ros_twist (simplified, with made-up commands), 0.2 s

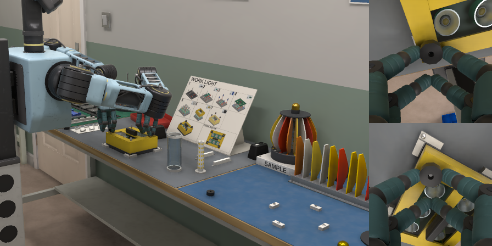R 493 -2 76, 0 0 -100, -88 -48 0, 19, tips 18 -17 131, 19 18 131, -19 6 127, -19 -6 127. L 386 122 76, 0 0 -100, -26 -97 0, 19, tips 18 18 131, 19 -17 131, -19 -5 127, -19 7 127. Base. Camera -575 -1484 604, 63 74 -26, 77 -64 2

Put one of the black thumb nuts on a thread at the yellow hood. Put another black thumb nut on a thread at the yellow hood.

right_twist: {linear: {x: 0.042, y: 0.000, z: 0.000}, angular: {x: 0.00, y: 0.00, z: -2.17}}
right_gripper: {position: 0.004}
right_thumb: {thumb_x: 0.000, thumb_y: 0.000, thumb_z: 0.000}
right_index: {index_x: 0.000, index_y: 0.000, index_z: 0.000}
right_middle: {middle_x: 0.000, middle_y: 0.000, middle_z: 0.000}
right_ring: {ring_x: 0.000, ring_y: 0.000, ring_z: 0.000}
left_twist: {linear: {x: 0.027, y: 0.030, z: -0.001}, angular: {x: 0.00, y: 0.00, z: -2.17}}
left_gripper: {position: 0.004}
left_thumb: {thumb_x: 0.000, thumb_y: 0.000, thumb_z: 0.000}
left_index: {index_x: 0.000, index_y: 0.000, index_z: 0.000}
left_middle: {middle_x: 0.000, middle_y: 0.000, middle_z: 0.000}
left_ring: {ring_x: 0.000, ring_y: 0.000, ring_z: 0.000}
cmd_vel: {linear: {x: 0.000, y: 0.000}, angular: {z: 0.00}}
